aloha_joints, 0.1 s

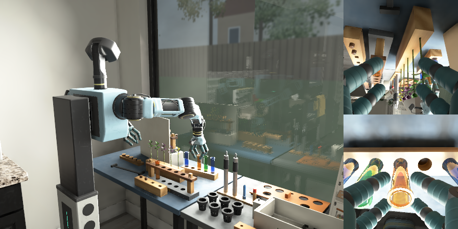R joints 87 18 -117 55 102 -60 -63, 607 -160 124, 10 2 -100, -14 99 0, 22, tips 19 -19 131, 19 19 131, -19 20 131, -19 -19 131. L joints 83 83 -109 126 -72 37 37, 383 180 200, 16 -65 -74, 97 23 0, 39, tips 19 28 131, 19 -28 131, -19 -27 131, -19 27 131. Torso joints 804. Base. Camera -636 -1184 673, 69 70 -18, 71 -71 -2
[1.448, 1.454, -1.895, 2.194, -1.249, 0.653, 0.649, 0.35, 0.019, 0.028, 0.131, 0.019, -0.028, 0.131, -0.019, -0.027, 0.131, -0.019, 0.027, 0.131, 1.518, 0.322, -2.050, 0.964, 1.776, -1.047, -1.092, 0.20, 0.019, -0.019, 0.131, 0.019, 0.019, 0.131, -0.019, 0.020, 0.131, -0.019, -0.019, 0.131, 0.804, 0.000, 0.000, 0.000]

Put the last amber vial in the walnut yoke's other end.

[1.448, 1.454, -1.895, 2.194, -1.248, 0.653, 0.649, 0.35, 0.019, 0.027, 0.132, 0.019, -0.027, 0.131, -0.019, -0.027, 0.131, -0.019, 0.027, 0.131, 1.517, 0.323, -2.051, 0.966, 1.774, -1.044, -1.090, 0.12, 0.019, -0.014, 0.131, 0.019, 0.014, 0.131, -0.019, 0.015, 0.131, -0.019, -0.015, 0.131, 0.804, 0.000, 0.000, 0.000]
